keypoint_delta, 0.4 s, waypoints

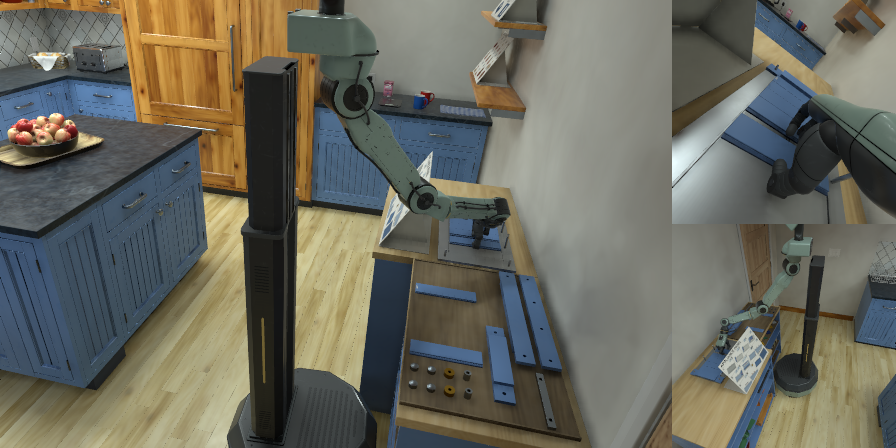R 594 891 1549, -3 99 11, 21 -10 97, 30, tips 22 22 129, 22 89 132, 8 54 76, -14 52 67. Base. Camera 912, 3 48 88, 100 -6 0

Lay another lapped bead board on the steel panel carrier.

R497500510513502506515496514t500499500i500501500m500499500r500500500 B500500500
